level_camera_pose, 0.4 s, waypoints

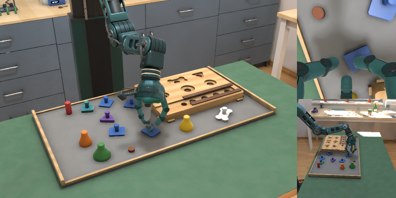R -3 632 932, 0 100 0, 19 0 98, 28, tips 0 -22 152, 19 11 153, -19 11 152. Base. Camera 699, -1 50 86, 100 2 0
R499658483500600500519500598028t500500500i500500500m500500500 B500500500

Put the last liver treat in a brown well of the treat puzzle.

R485661467500600500518500598028i499500499
